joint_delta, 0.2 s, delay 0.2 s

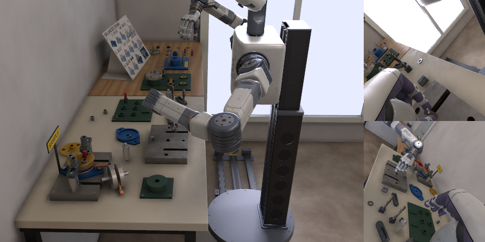R joints 129 105 -95 123 139 -81 -40, 316 -324 281, 10 29 -95, 33 89 31, 96, tips 15 -12 123, 21 106 124, 4 106 125, -13 107 122, -28 104 102. L joints 62 69 -68 117 124 -71 -74, 370 195 71, -5 -18 -98, 36 91 -19, 1, tips 15 -34 124, 17 -55 125, 7 -45 63, -10 -43 56, -22 -42 50. Torso joints 644. Camera 279 1551 842, 4 -88 -48, -100 -4 -1

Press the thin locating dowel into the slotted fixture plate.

R500499500499500500500500t500500500 L472556505513530434397499t502489497i502510496m500500500r500500500l500500501
